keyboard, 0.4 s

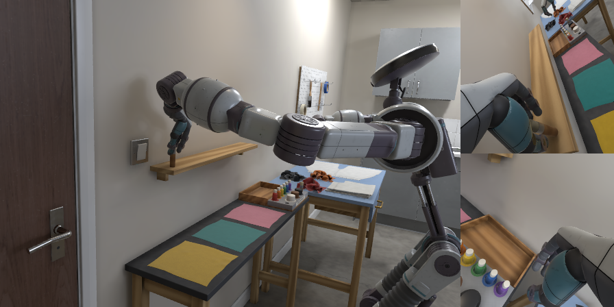R 415 408 2073, 0 100 0, -96 0 29, 28, tips 21 33 153, 30 82 154, 6 82 154. L -188 237 1249, -25 97 5, -22 0 -98, 38, tips 21 -28 154, 30 -87 155, 6 -87 155. Base. Camera 1437, 1 19 98, 100 -6 0

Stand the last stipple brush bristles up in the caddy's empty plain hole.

R> a2 r3 w2 L> a1 f4 x1
